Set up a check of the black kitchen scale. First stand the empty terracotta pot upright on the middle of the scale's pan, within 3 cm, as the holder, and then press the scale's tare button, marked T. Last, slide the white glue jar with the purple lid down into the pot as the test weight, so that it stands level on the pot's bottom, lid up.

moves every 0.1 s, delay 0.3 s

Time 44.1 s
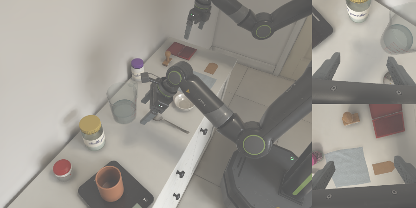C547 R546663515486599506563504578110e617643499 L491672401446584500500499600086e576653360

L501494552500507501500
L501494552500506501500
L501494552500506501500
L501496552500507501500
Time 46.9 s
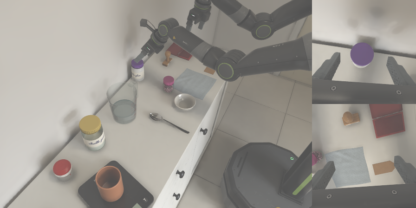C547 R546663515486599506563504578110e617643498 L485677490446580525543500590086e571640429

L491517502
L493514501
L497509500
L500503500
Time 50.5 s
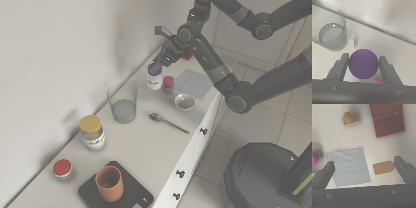C547 R545663515486599506563504578110e617643498 L500663450443581512519499598055e579659405

L495490445499493500500
L492490446499493501500
L488490448500493501500
L484491450500494500500
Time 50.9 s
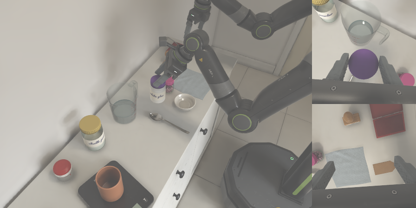C547 R545663515486599506563504578110e617643499 L502658426442581505508499600055e576659384

L481491451499494500500
L479492451499494500500
L478492452500494500500
L477492452500494501500
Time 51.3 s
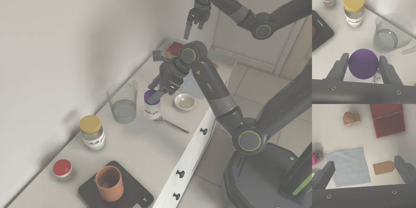C547 R545663515486599506563504578110e617643499 L496655403441581499498499600055e572649359

L477492452500494501500
L477492453499494501500
L477492453499494501500
L477492453500494500500
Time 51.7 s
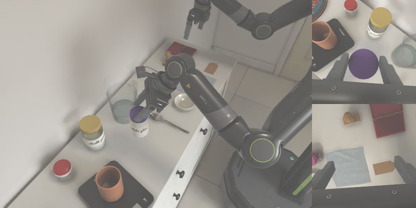C547 R545663515486599506563504578110e617643499 L485652381442581494489499599055e570636342

L478492454500494500500
L479494456499494501500
L483502464499495501500
L488511475500496501500
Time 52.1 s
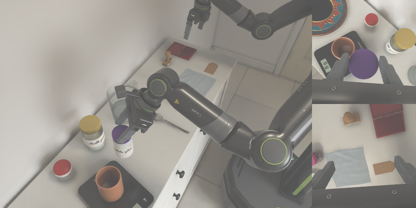C547 R545663515486599506563504578110e617643499 L474650360443581489480499598055e569625334

L495513487
L500511497
L502505501
L502500501
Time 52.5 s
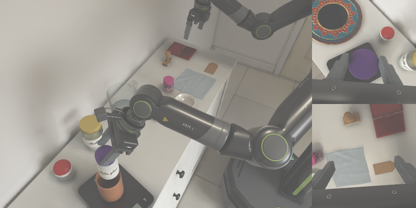C547 R545663515486599506563504578110e617643499 L465652343443581484472499596055e567621334

hold
hold
hold
hold
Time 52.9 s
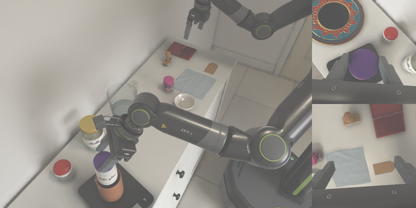C547 R545663515486599506563504578110e617643499 L465655342443581484472499596055e567623335

L503497502500500500500
hold
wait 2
L501505501
L500513502
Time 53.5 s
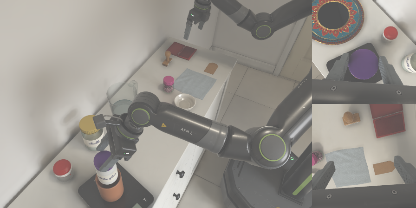C547 R545663515486599506563504578110e617643499 L465655342443581484472500596055e567623335

L501521502
L502526501
L502528501
L502527500
